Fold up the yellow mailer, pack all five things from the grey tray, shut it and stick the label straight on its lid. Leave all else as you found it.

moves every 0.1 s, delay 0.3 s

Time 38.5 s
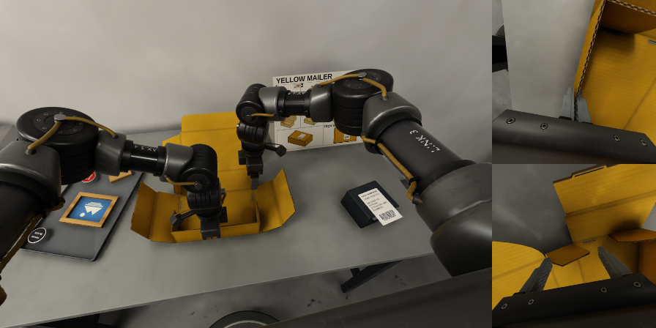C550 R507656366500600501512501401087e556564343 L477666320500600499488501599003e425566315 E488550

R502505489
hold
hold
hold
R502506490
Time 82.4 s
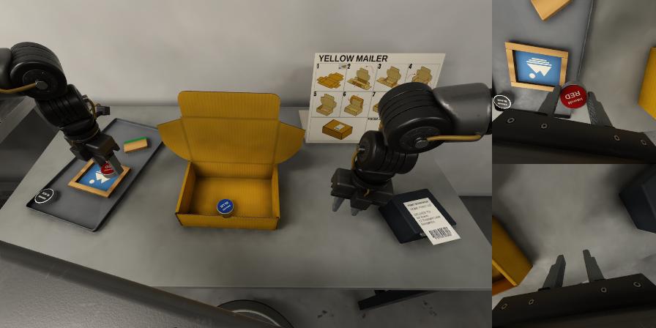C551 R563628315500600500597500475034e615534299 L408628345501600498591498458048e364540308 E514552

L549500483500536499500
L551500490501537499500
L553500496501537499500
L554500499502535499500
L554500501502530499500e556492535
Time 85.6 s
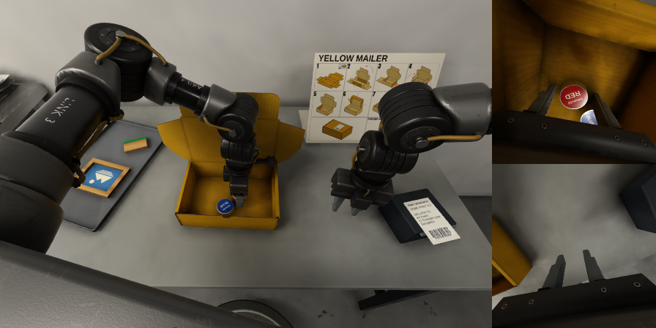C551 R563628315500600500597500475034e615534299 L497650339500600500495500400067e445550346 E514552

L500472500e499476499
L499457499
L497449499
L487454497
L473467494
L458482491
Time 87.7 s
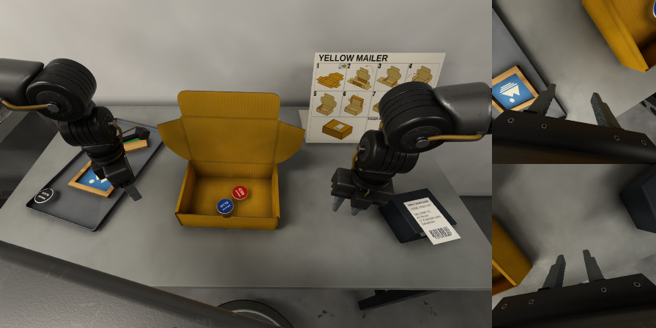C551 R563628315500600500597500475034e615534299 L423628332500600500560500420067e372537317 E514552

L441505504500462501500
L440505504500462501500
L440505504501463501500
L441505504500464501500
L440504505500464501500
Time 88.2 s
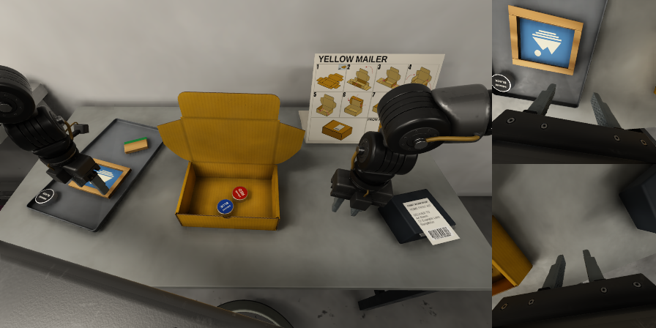C551 R563629315500600500597500475034e615534299 L394632334501600499596499474067e355546294 E514552

L441504505500465501500
L441504505501465501500
L441505505500465501500
L452503504500472501500
L474502503500485502500
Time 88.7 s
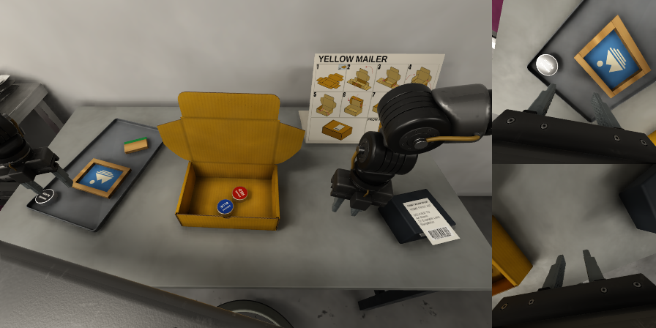C551 R563629315500600500597500475034e615534299 L365634335501600500594499533067e349552280 E514552

L493500502
hold
hold
hold
hold
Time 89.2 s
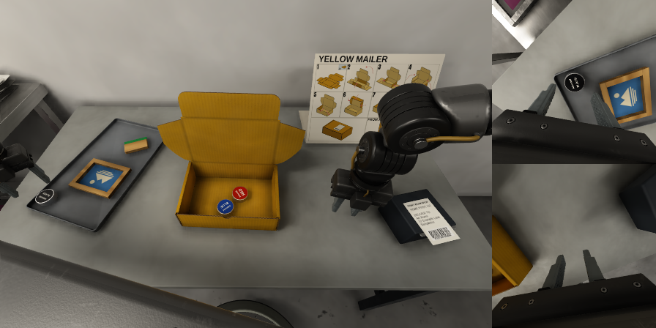C551 R563629315500600500597500475034e615534299 L350635336500600500579500561067e349552279 E514552

L500500501
L500500501
hold
hold
L500502500500488500493
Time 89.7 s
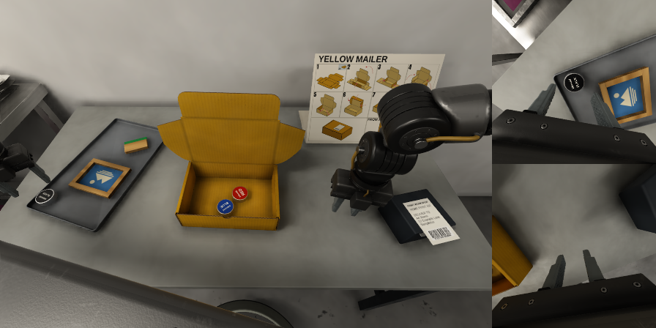C551 R563629315500600500597500475034e615534299 L350635337500600500580501561067e349552279 E514552

L499505501500477500500
L499507501500469500500
L499507501501469500500
L499508500501471500500
L499511501500476500500
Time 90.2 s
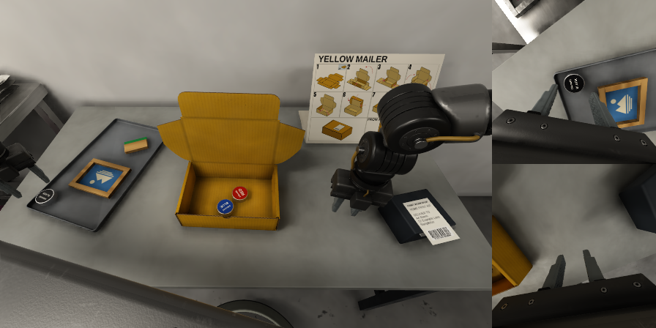C551 R563629315500600500597500475034e615534299 L349637337500600500567501575060e349552279 E514552

L500518500500484500500
L500525501500492500500
L500526500
L500522500
L500513499
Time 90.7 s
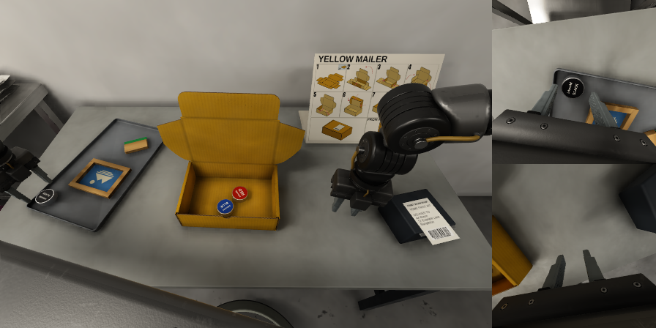C551 R563629315500600500597500475034e615534299 L349643337500600500533500595060e349552281 E514552

hold
L500500500
hold
hold
L500500500500500500460
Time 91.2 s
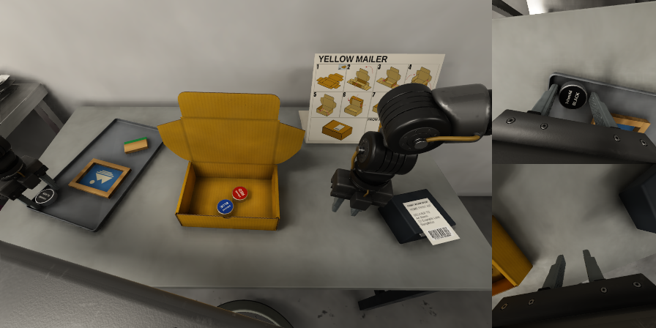C551 R563629315500600500597500475034e615534299 L349651337500600500531500595060e350553283 E514552

L500500500500500500460
L500499500500500500460
L500499500500500500460
L500500500500500500490
L500500500500500500490
L501500499500500500490
hold
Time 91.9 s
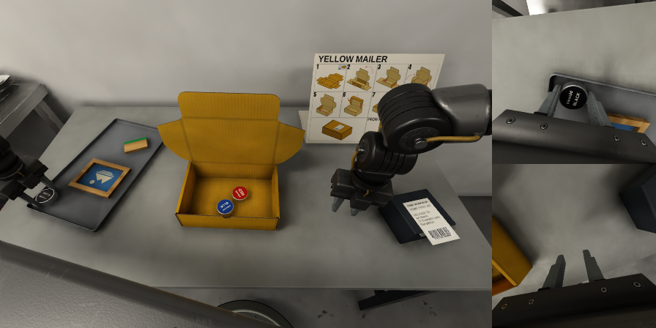C551 R563629315500600500597500475034e615534299 L349651337500600500532500595048e350553283 E514552

L500499500
L500497500
L501487500
L503471500500502500500
L511463499500508500500
L524467498500517500500
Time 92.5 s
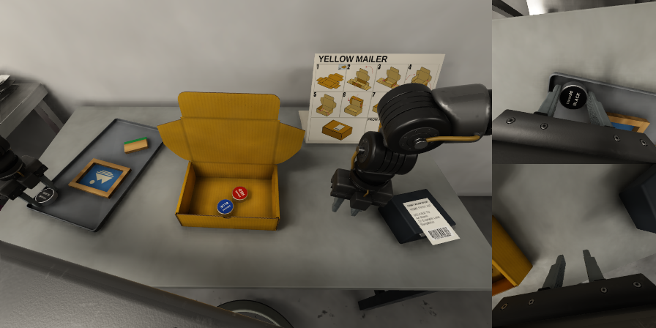C551 R563629315500600500597500475034e615534299 L349650337500600500532500595048e350553283 E514552

L536479497500526500500
L545486497499534500500
L549491497499537500500
L551492496499538500500
L551492496500538499500
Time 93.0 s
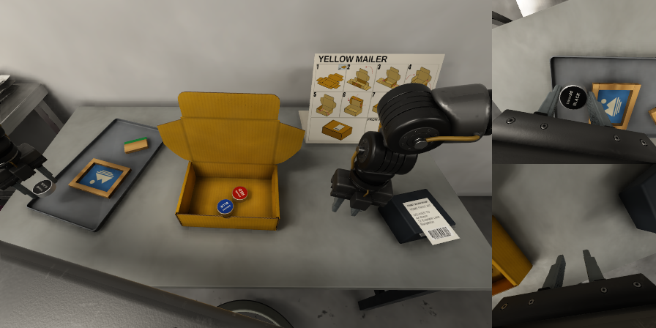C551 R563629315500600500597500475034e615534299 L359636337500600501554500584048e349552279 E514552

L551492496500539499500
L550492496499539499500
L549493496499538499500
L549493497499538499500
L549494497499538499500e517489531
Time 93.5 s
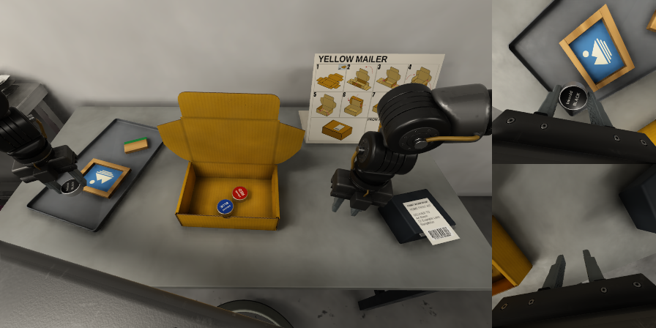C551 R563629315500600500597500475034e615534299 L383632335499600501594500535048e351550285 E514552

L548495496498538498500e519486533
L548496497497538498500e523483537
L547497496497538498500e526484537
L546497497497538498500
L545498496498538498500
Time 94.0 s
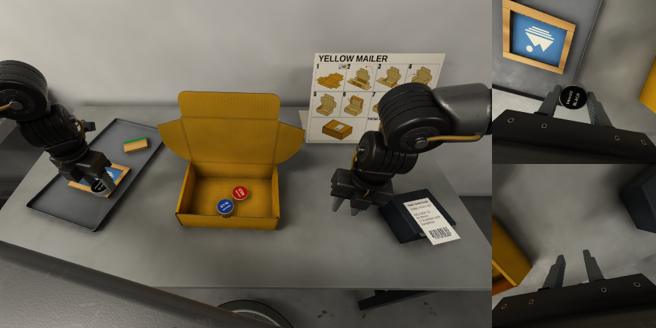C551 R563628315500600500597500475034e615534299 L406629333500600499596499471048e358545299 E514552

L545497496499538498500
L546498496500538499500
L545498496501537499500e541485534
L546498497502536499500e544481532
L546497497503535499500e547484530
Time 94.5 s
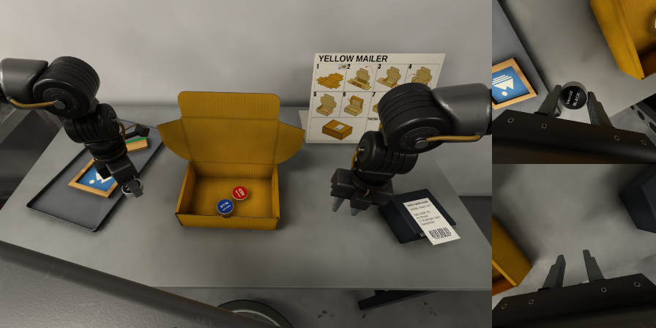C551 R563629315500600500597500475034e615534299 L429628331500600495559496419048e372540317 E514552

L548498497503529499500e549490528
L551498497502523499500
L554500497501515499500
L558499497501508499500
L560500496
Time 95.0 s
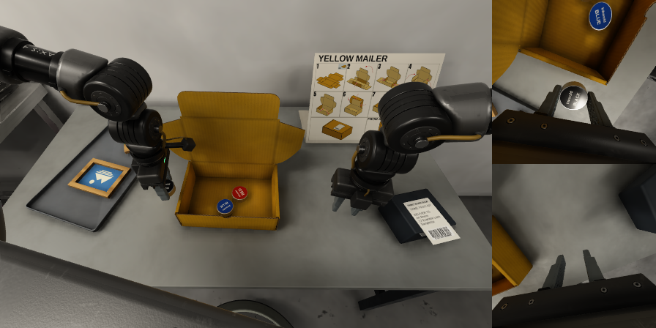C551 R563628315500600500597500475034e615533299 L451627330499600499507499400048e394533333 E514552

L561499496500501500500e566497514
L562500497500501500500e564497510
L561499498e562499505
L558502497e559503501
L555504497e555503498
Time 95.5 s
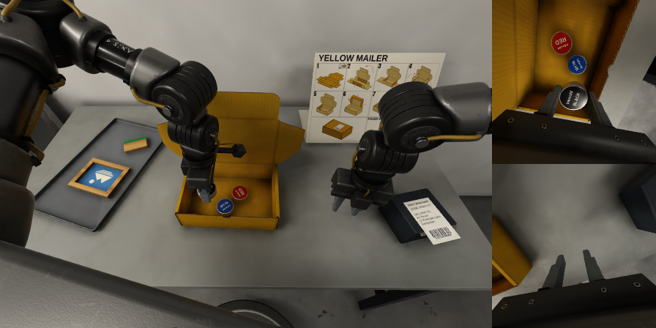C551 R563628315500600500597500475034e615534299 L480627328499600500495500400048e424532343 E514552

L543515497
L527528499
L511540500
L502545501
L499541500e502538502
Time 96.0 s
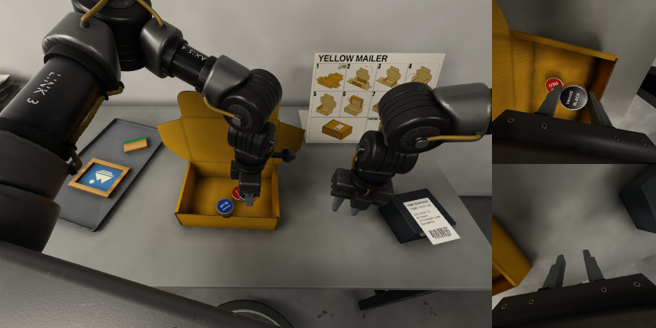C551 R563628315500600500597500475034e615534299 L505631327499600500495500400048e452533344 E514552

L499532500
L500518499
L500508500
hold
hold
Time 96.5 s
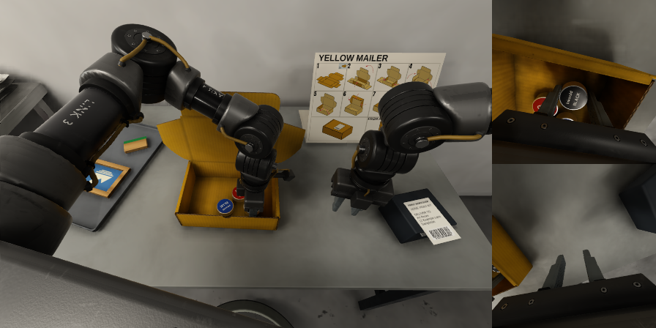C551 R563628315500600500597500475034e615534299 L507649327500600500495500400048e457550345 E514552

hold
L499500500500500500512
hold
hold
hold
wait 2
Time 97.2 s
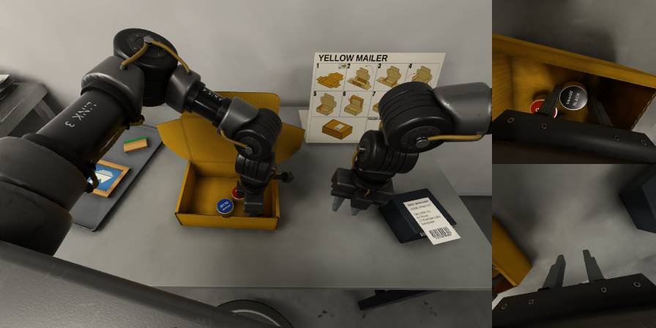C551 R563628315500600500597500475034e615534299 L507650327500600500495500400050e457551345 E514552

hold
L500498500
L500488500
L500472500
L499457500
L496449499
L486454500
L471468501
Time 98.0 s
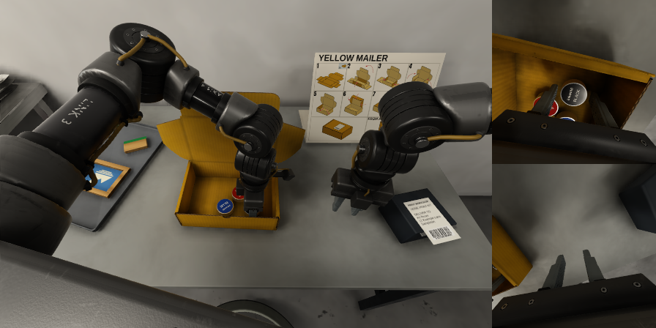C551 R563628315500600500597500475034e615534299 L507646327500600500495500400060e456548345 E514552

L455483503
L444493503
L440498503e439495498
L438499502e439495493
L439499502e438498489
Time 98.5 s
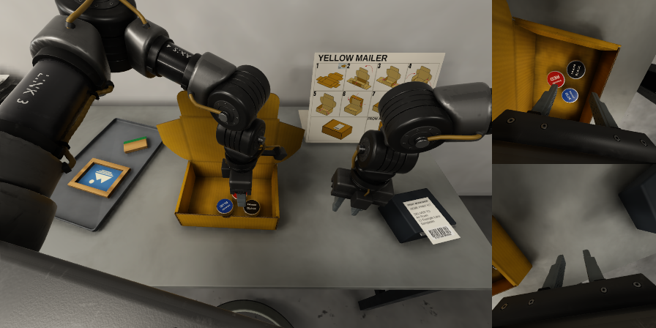C551 R563628315500600500597500475034e615534299 L496627328500600500495501400060e444534345 E514552

L438499502500499501500
L438499503499495501500
L438499503499489501500
L438499502498480500500
L439499501497472500500e437504463
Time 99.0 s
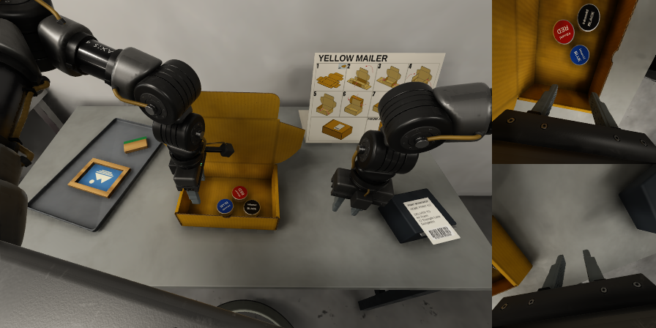C551 R563628315500600500597500475034e615534299 L467627329500600500495500400060e413533341 E514552

L439500502497465501500
L440500504497460501500
L445500509497459501500
L450500517498459501500
L458500528500462502500
